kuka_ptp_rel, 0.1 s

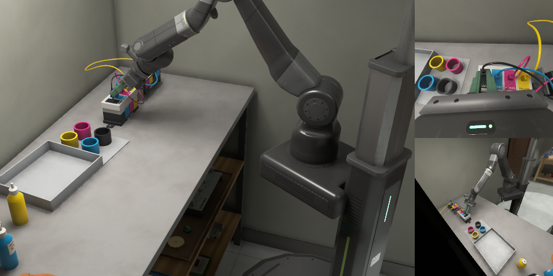R joints -27 49 75 39 11 -45, 691 303 963, 58 44 -68, 61 -79 0, 11. Torso joints 496. Base. Camera -735 1158 1810, 63 -57 -53, -67 -75 1

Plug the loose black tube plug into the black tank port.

PTP_REL {A1 0.17, A2 0.33, A3 -0.17, A4 0.93, A5 -0.03, A6 -1.05}
GRIP(0.0)
